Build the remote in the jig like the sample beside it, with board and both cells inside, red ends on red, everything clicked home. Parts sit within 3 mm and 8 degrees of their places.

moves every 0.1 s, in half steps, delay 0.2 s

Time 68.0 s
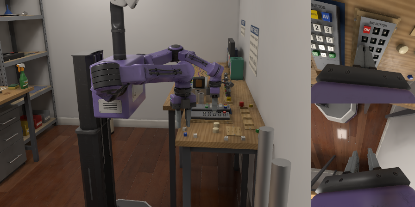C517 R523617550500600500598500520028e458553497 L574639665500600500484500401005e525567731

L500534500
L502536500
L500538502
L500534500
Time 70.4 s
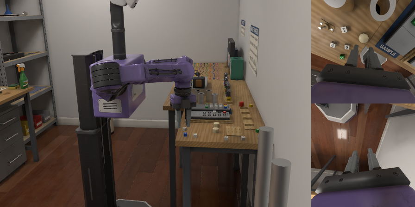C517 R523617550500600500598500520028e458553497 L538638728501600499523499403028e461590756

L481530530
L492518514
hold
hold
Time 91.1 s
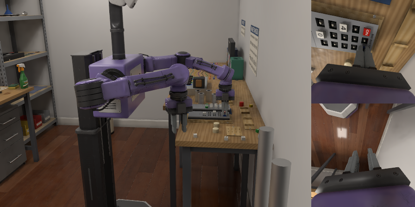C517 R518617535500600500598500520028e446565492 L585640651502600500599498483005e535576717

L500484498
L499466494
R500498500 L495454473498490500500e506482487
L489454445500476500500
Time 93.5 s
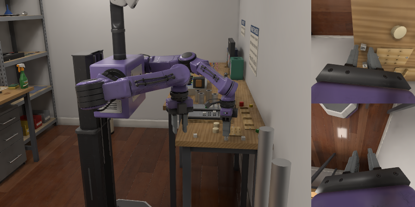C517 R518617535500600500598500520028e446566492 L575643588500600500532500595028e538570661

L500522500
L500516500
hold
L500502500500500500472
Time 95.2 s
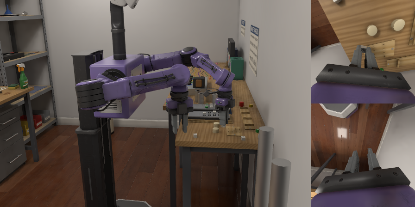C517 R518617535500600500598500520028e446566492 L574635604500600500562500578014e541565677

L494484676502624500500e467526665
L493488673502616500500e454526654
L494498656502596500500e450524630
L495514631502572502500e453528603
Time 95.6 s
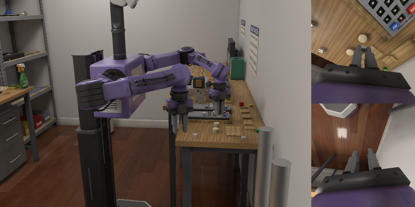C517 R518617535500600500598500520028e446566492 L573632631500600499597500524014e539568704

L496528595502546502500
L499536557
L499532527
L500522510
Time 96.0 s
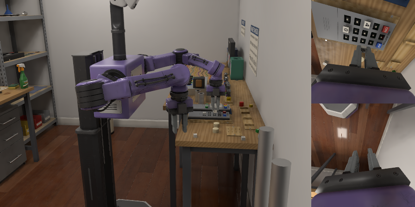C517 R518617535500600500598500520028e446566492 L572634651500600500599500486014e532572723

hold
hold
hold
hold
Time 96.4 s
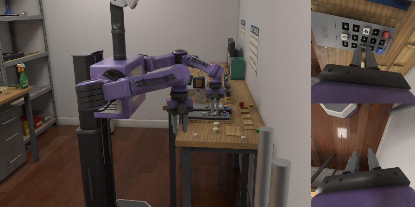C517 R518617535500600500598500520028e446566492 L572638653500600500599500483014e530574725

L498502500
L498504500
L498508500
L500512500
L500512500
hold
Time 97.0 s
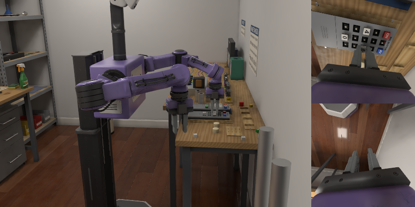C517 R518617535500600500598500520028e446566492 L572638653500600500599500484014e530574725

L500504500
hold
hold
L500500500500500500510
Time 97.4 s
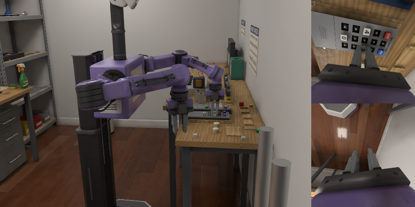C517 R518617535500600500598500520028e446566492 L572640653500600500599500484014e531575725

L500500500500500500505
hold
L500496500
L500490500
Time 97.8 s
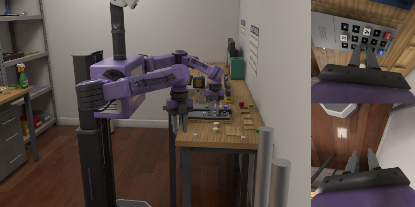C517 R518617535500600500598500520028e446566492 L572640653500600500599500484019e531575725

hold
L500494500500500500488
hold
hold
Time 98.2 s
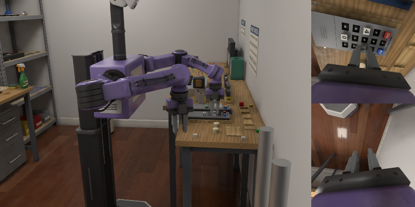C517 R518617535500600500598500520028e446566492 L572639653500600500599500484006e530574725

L500510500
L498522500
L498534500
L498538502
L498538502
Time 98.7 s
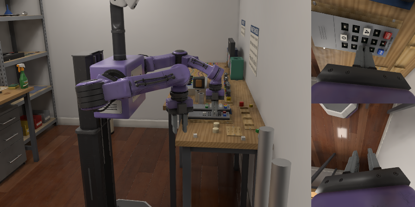C517 R518617535500600500598500520028e446566492 L572640653500600500599500483005e531574725

L498532502
L498514502e500512502
L498494500
L496478499
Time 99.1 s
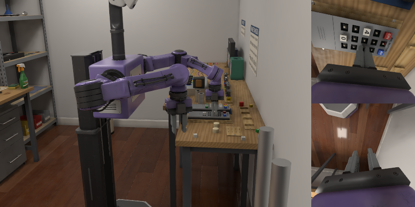C517 R517617535500600500598500520028e446566492 L572640653501600500599499484005e531575725

L491462496
L477454484500490500500
L457460468500478500500
L433478450500458500500
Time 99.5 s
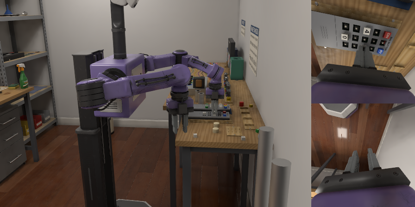C517 R518617535500600500598500520028e446565492 L572637653500600500599500484005e530574725

L411494432500438500523e513476473
L391506419500416500500e519474460
L379514410500398500500e524468446
L372516407500390500500e527460432
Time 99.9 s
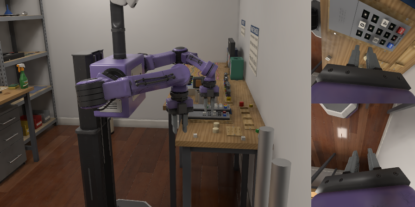C517 R518617535500600500598500520028e446565492 L561634644500600500600500507028e531570723

L372520407500390500500e530458413
L379526413498406502500e527466409
L396532425498424502500e524478412
L424536445498452502500
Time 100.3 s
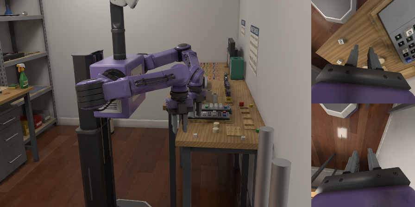C517 R518617535500600500598500520028e446566492 L542636630501600501580499560028e536564713

L453536466498472500500
L476528482
hold
hold
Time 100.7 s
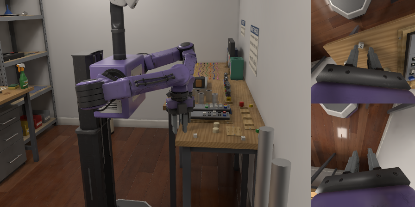C517 R518617535500600500598500520028e446566492 L530642621500600500561500579028e539561701

hold
hold
L500510500500504500500
L500518500500508500500
L498522500
